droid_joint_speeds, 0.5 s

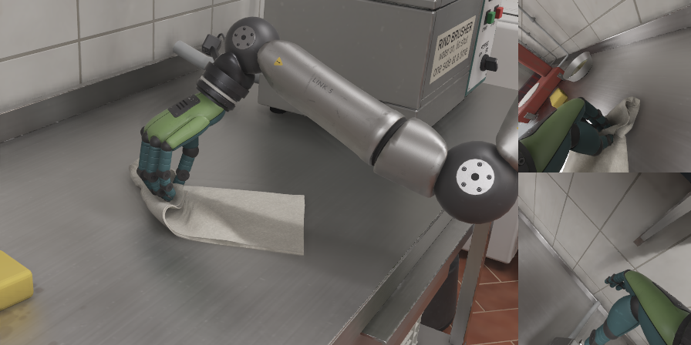R joints 98 16 -68 73 -120 93 -130, 662 -40 1239, 0 0 -100, 100 2 0, 96, tips 15 -12 123, 21 106 124, 4 106 125, -13 107 122, -28 104 102. L joints 32 24 -21 88 1 -89 54, 628 322 877, 0 1 -100, -77 -64 0, 5, tips 15 -36 125, 21 -55 126, 4 -56 125, -13 -56 121, -28 -58 109. Camera 288 1147 1313, 23 -88 -42, -96 -28 7

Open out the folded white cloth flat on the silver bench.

[0.00, 0.00, 0.00, 0.00, 0.00, 0.00, 0.00, 0.00, 0.000, 0.000, 0.000, 0.000, 0.000, 0.000, 0.000, 0.000, 0.000, 0.000, 0.000, 0.000, 0.000, 0.000, 0.000, 0.02, 0.00, 0.01, -0.05, 0.01, 0.03, -0.02, 0.69, 0.000, 0.031, -0.001, -0.001, -0.020, -0.001, 0.000, -0.028, 0.001, 0.000, -0.022, 0.001, 0.001, -0.022, 0.000]
